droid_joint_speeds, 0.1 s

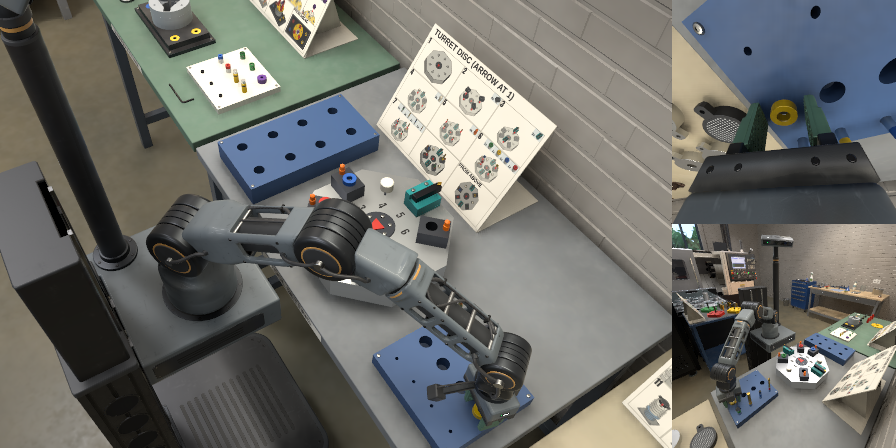R joints 55 57 67 0 57 -41, 391 -479 49, 0 0 -100, 25 97 0, 47. Torso joints 527. Base. Camera -91 -718 1153, 34 52 -78, 85 -52 2

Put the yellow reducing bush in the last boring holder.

[0.00, 0.00, 0.00, 0.00, 0.00, 0.00, 0.92, 0.000, 0.000, 0.000, 0.00]
